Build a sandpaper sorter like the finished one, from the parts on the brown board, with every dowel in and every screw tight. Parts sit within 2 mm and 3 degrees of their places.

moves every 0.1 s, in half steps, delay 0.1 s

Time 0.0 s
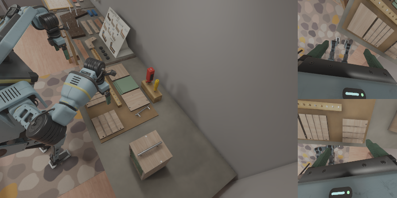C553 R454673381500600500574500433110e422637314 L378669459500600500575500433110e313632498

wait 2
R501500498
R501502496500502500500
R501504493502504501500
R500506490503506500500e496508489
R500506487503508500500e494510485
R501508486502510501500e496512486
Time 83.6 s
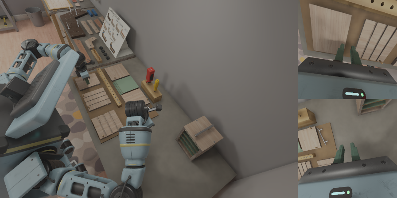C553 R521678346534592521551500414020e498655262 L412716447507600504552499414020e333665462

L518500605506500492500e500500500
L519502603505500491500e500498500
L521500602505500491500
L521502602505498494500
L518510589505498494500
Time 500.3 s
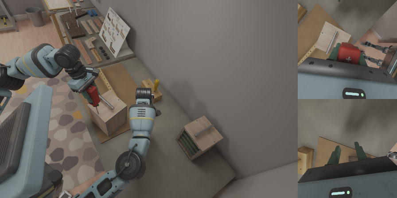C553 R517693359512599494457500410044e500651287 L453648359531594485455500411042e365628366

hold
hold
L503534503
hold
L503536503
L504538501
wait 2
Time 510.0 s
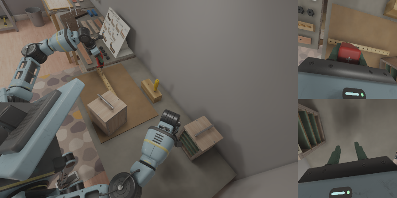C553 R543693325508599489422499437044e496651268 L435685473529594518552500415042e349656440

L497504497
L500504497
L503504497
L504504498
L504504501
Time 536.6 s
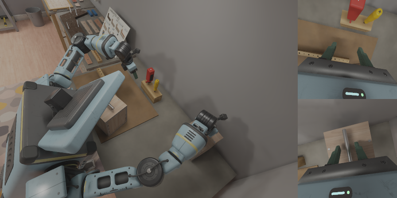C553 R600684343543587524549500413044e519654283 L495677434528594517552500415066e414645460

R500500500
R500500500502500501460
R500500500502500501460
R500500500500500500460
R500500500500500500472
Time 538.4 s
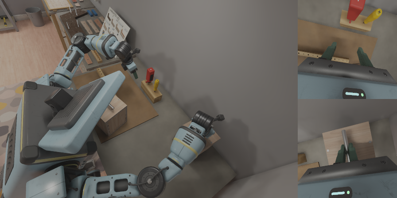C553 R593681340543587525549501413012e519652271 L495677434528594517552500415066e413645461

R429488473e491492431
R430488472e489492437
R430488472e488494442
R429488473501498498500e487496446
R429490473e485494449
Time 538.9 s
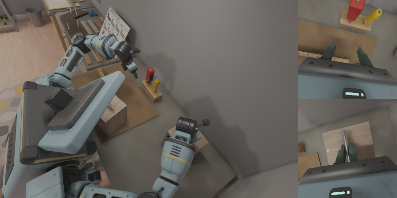C553 R574681334543587525549501413012e517651253 L495677434528594517552500415066e413645461

R430490472500498500500e483496451
R430488472e484496456
R429488473e483496458
R429488473e481494459
R432490473e483500461
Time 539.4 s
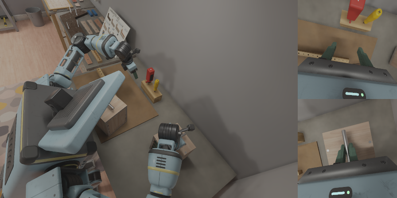C553 R556681327542587525550501414012e513651240 L495677434528594517552500415066e413645461

R432490473e482498462
R430490475501498498500e482498468
R430490475e481496466
R432490473e484502472
R432490473e490514474
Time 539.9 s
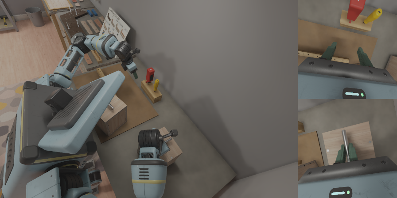C553 R537681320542587526551501414012e508651231 L495677434528594517552500415066e413645461

R450498480e494514482
R476508491e496508489
R496510499e499506494
R500506500e500504497
R498502499e498500496
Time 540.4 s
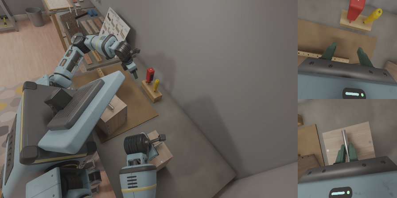C553 R527684316542587526551501414012e507654227 L495677434528594517552500415066e413645461

R497500497
R498500499
hold
hold
R500504500500500500532
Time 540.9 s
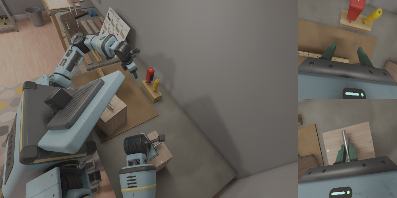C553 R527684316543587526551501414012e506654227 L495677434528594517552500415066e413645461

R498498499
R489480494
R482462488
R477456487
R480460486
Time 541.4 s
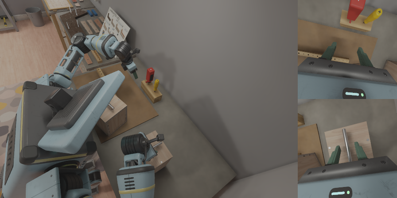C553 R524679314543587526551501414044e506652226 L495677434528594517552500415066e413645461

R488476493
hold
hold
hold
R500472500500500500536e504496508 L500500500500500500514
R500446500e506488515
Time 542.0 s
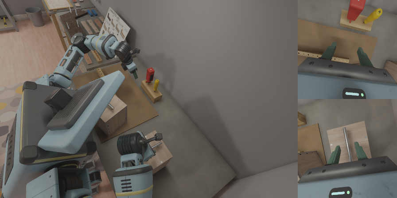C553 R522674313543587526551501414044e505650226 L495677434528594517552500415066e413645461

R500458500e504490511
hold
L500500500
hold
hold
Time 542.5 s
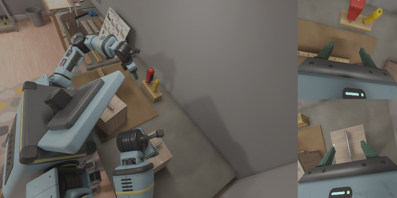C553 R522667313542587526551501414080e505649228 L495677434528594517552500415080e413645461

hold
hold
hold
hold
hold
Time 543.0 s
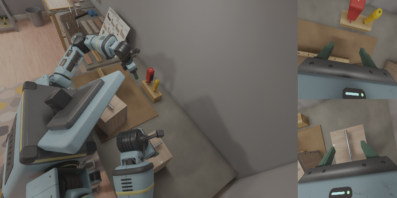C553 R522667313543587526551501414080e505649228 L495677434528594517552500415080e413645461

done
